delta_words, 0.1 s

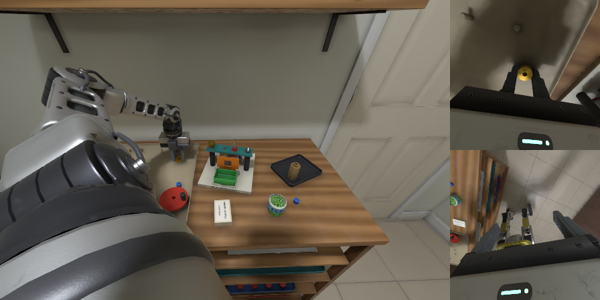R 365 133 -40, 0 100 0, 60 0 -80, 110. L -198 473 568, 0 100 0, 100 0 -1, 29. Base. Head 53 37. Camera 498, 0 60 80, 100 0 0

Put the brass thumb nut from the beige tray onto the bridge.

R right 0 L right 3 up 20 ccw 2 close 29 E499500
